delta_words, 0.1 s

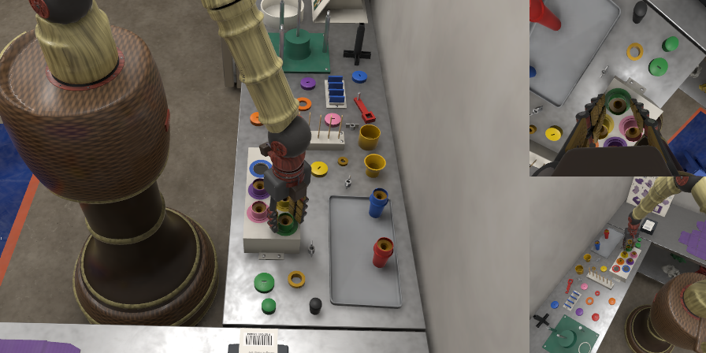R 44 1000 677, 0 100 0, -82 0 -58, 51. Camera 1093, 0 78 62, 100 0 0

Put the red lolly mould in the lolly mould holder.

R up 6 tipaway 0
